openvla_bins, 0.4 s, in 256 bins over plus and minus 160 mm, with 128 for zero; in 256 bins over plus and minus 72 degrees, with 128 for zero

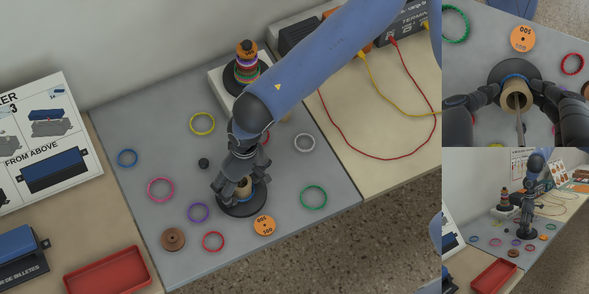R 51 96 1702, 0 51 86, -79 53 -31, 59, tips 0 -42 176, 15 38 178, -15 40 178. Base. Camera 1584, -3 -48 -88

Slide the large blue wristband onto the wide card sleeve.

128 128 128 128 128 128 102 128 123 129 128 131 128 128 132 129 128 128 128
